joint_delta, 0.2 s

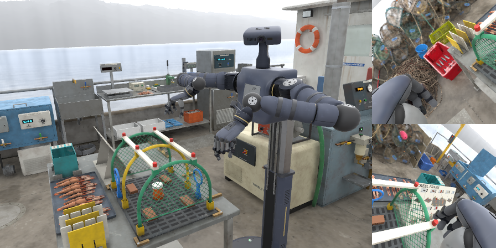R joints 90 56 -86 139 48 -115 116, 452 -255 437, 20 -8 -98, 72 -66 20, 66, tips 16 7 125, 18 95 127, 4 79 123, -12 65 118, -24 49 100. L joints 66 76 -60 121 65 -70 42, 500 319 412, 0 -1 -100, -100 8 0, 18, tips 15 -23 124, 15 -71 126, 7 -43 74, -10 -41 66, -22 -39 60. Torso joints 940. Base. Camera 1036 1106 829, -42 -86 -29, -90 44 -3

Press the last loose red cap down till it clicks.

R500500500500500500500530t499482498i502510497m500523502r500535505l496549506 L500500500500500500500501t500500500i500501500m500500500l500500500 B500500500
